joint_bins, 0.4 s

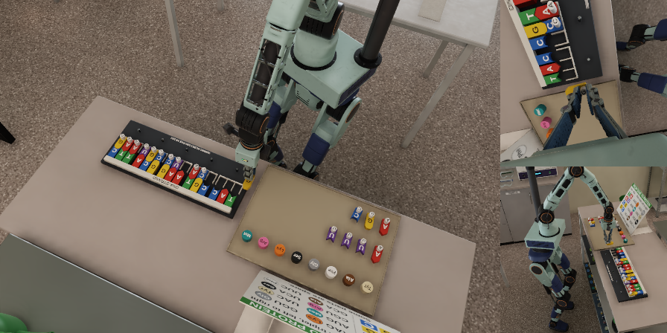R joints -18 32 -2 119 2 29 82, 430 116 105, -1 0 -100, -92 -39 1, 13. Torso joints 414. Base. Camera 857 513 1188, -36 -33 -87, -71 71 2

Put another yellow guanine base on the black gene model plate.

168 140 128 105 130 138 90 14 128 128 128 128
